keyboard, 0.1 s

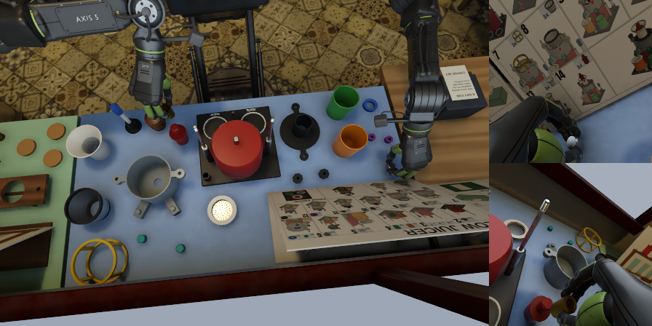R -211 577 321, -1 100 -2, -28 -2 -96, 16, tips 15 30 124, 24 61 125, 6 61 125, -10 43 56, -22 42 51. L 413 721 207, 0 100 0, -25 0 97, 13, tips 15 -32 124, 24 -59 125, 6 -61 125, -10 -42 56, -22 -42 51. Base. Camera 1513, -2 96 29, 100 2 0

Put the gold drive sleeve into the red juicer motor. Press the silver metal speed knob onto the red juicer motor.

R> d20 r12 s2 q3 x15 L> x12
